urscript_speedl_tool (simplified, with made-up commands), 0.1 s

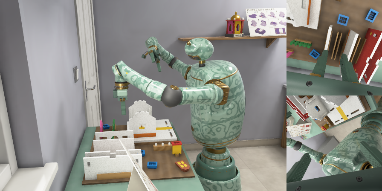R 81 289 1730, 13 66 -74, 37 65 66, 110. L -112 433 1230, 1 100 0, 7 0 -100, 28. Base. Camera 1479, -1 28 96, 100 3 0

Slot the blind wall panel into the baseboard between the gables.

right: speedl(in_tool([0.000, 0.000, 0.000, 0.00, 0.00, 0.00]), a=5)
right: rq_move(0)
left: speedl(in_tool([-0.129, 0.159, 0.104, 0.01, 0.03, 0.00]), a=5)
left: rq_move(189)
set_base([0.000, 0.000, 0.00])
